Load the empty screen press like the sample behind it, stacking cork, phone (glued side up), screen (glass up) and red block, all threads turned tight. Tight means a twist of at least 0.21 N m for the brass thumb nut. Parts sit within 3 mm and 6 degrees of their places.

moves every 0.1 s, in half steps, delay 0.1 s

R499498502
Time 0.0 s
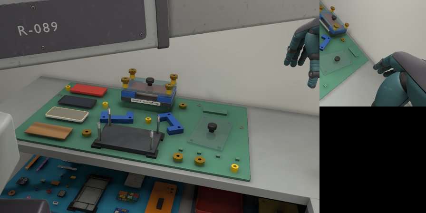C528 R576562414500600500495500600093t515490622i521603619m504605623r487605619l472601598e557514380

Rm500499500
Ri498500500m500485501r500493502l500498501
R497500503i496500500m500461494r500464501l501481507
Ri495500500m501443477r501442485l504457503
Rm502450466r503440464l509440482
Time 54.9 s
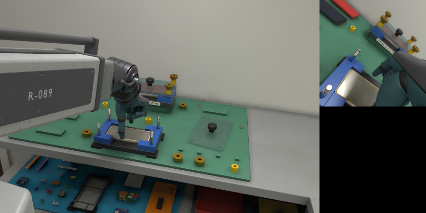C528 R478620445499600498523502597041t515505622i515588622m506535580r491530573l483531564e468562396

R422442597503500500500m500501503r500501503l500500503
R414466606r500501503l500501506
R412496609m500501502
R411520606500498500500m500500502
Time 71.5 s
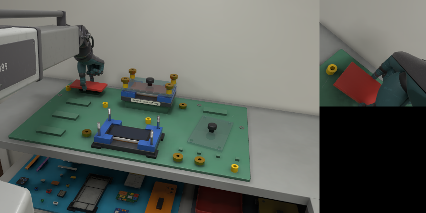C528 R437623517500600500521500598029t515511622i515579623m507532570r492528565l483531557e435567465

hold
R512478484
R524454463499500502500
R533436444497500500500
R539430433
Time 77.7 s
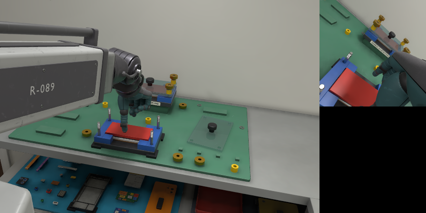C528 R481615442500600500523500597041t515506622i515588622m506536586r491531576l482532567e469558392

R528500508501486498500t500504500i500495501
R555496516500472500500t500508500i500492501
R585498523499454502500t500510499l500500501
R607500526499442502500t500508499
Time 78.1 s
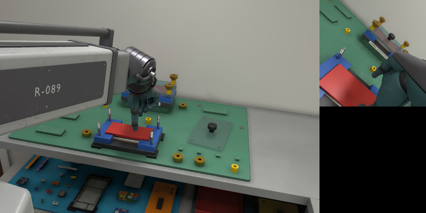C528 R489615444500600500509500600033t515511622i515582623m506536587r492532578l482532570e476558394

R620498529500436500500
R623498532501434498500t500497500
R621500531500434500500t500498501
R616500528500436500500
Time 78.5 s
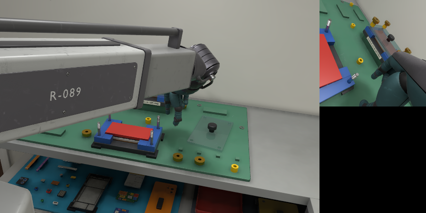C528 R514614450500600500463500593028t515515622i515580623m506536587r492532578l482532570e508559405

R605500525500444500500t500503500i500505500
R591502523498452499500i500501500r500499499
R572502520498460499500t501507498i501494500m500498497r500499496l501500497
R556504514500468500500t500501500i500499500m500499500r500499500l500500501
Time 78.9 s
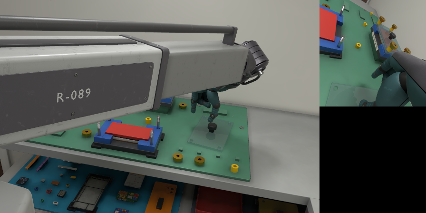C528 R533615455500600500433500574028t515517622i515583623m506537587r492532578l482532570e538560419

R536508510500480500500i500499500m500500501
R520510507498490499500t500497501i500502500r500500501l500501502
R507506504498496499500t500503499i500496500m500500499r500500498l501500499
Rt500499500i499500500m500501500r500500499l501500500
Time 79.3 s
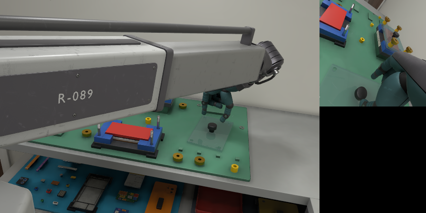C528 R542616457500600500421500561025t515518622i516580623m506536587r492531578l482532571e550561425

Rt500499500i499499500l500500501
Rt500502500i500501500m500500501l500500501
Rt500508499i500495500m500499497r500499497l501500498
Rt501511498i501492500m500498496r500499496l502499496
Rt500496500i500506499m500500501r500500501l500501501
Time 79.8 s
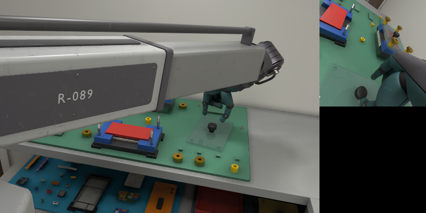C528 R542616457500600500421500561021t515521622i515578623m506536586r492531577l482532570e550561426

R497500500i500506500
Rt499493501i499502500
hold
Ri500498500
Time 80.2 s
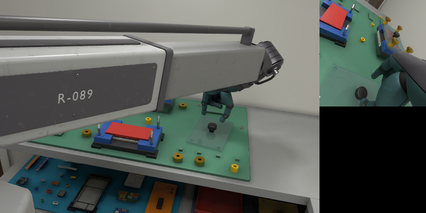C528 R542616457500600500421500561024t515519622i515580623m506536587r492531578l482532570e550561425

R499500502t500499500
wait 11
R499504502
R500522503
R500540503501498498500
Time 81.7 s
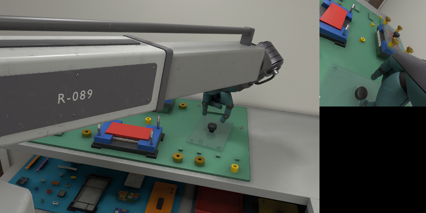C528 R542617457500600500421500561024t515517622i515578623m506536587r492531578l482533570e550562425

R500542503
R499532502500500500500
R499516502
hold
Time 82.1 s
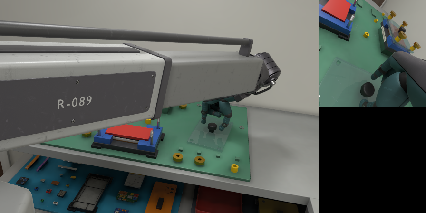C528 R542624458500600500420500561024t515517622i515578623m506536587r492531578l482533570e550569426

hold
R500500500
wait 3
Rt500503500i499504499
Rt500504500i499502499
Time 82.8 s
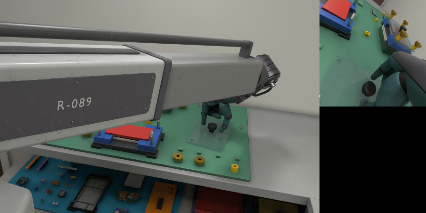C528 R542625457500600500420500561024t515517622i515578623m506536587r492531578l482533570e550569426

Rt500504500i500500499
Rt500504500i500495500
Rt500503500i500493500
Rt500503500
